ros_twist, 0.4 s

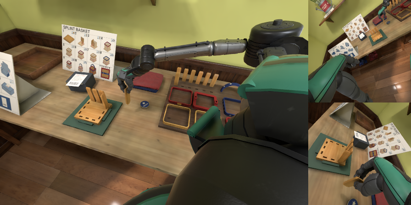R 486 -288 163, 2 1 -100, 98 17 3, 3, tips 15 36 124, 24 54 125, 7 54 125, -10 42 56, -22 41 51. L 361 457 486, 0 1 -100, -66 75 1, 96, tips 15 12 123, 21 -106 124, 4 -106 125, -13 -107 122, -28 -104 102. Base. Head -44 45. Camera 84 -57 566, 47 -49 -73, -69 -72 4

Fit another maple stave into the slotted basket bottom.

right_twist: {linear: {x: 0.060, y: 0.206, z: -0.008}, angular: {x: 0.00, y: -0.02, z: 0.70}}
right_gripper: {position: 0.000}
right_thumb: {thumb_x: 0.000, thumb_y: 0.000, thumb_z: 0.000}
right_index: {index_x: 0.000, index_y: 0.000, index_z: 0.000}
right_middle: {middle_x: 0.000, middle_y: 0.000, middle_z: 0.000}
right_ring: {ring_x: 0.000, ring_y: 0.000, ring_z: 0.000}
right_little: {little_x: 0.000, little_y: 0.000, little_z: 0.000}
left_twist: {linear: {x: 0.000, y: 0.000, z: 0.000}, angular: {x: 0.00, y: 0.00, z: 0.00}}
left_gripper: {position: 0.096}
left_thumb: {thumb_x: 0.000, thumb_y: 0.000, thumb_z: 0.000}
left_index: {index_x: 0.000, index_y: 0.000, index_z: 0.000}
left_middle: {middle_x: 0.000, middle_y: 0.000, middle_z: 0.000}
left_ring: {ring_x: 0.000, ring_y: 0.000, ring_z: 0.000}
left_little: {little_x: 0.000, little_y: 0.000, little_z: 0.000}
cmd_vel: {linear: {x: 0.000, y: 0.000}, angular: {z: 0.000}}
head: {pan: 0.00, tilt: 0.00}
